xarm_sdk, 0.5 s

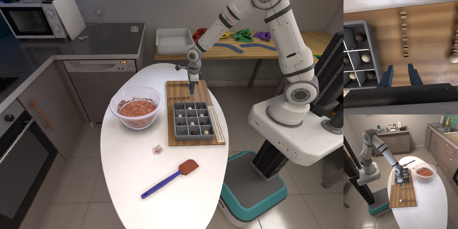R 339 -403 89, 0 1 -100, -40 -92 -1, 35. Base. Camera 818 307 688, -32 -65 -69, -90 44 1
arm.set_servo_cartesian([339.5, -402.5, 88.6, -179.6, 0.0, -23.6])
arm.set_gripper_position(267)
base.move(0.0, 0.0, 0.0)

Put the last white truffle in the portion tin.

arm.set_servo_cartesian([281.4, -516.1, 85.0, -179.9, 0.1, -23.6])
base.move(-0.1, 0.0, 0.0)
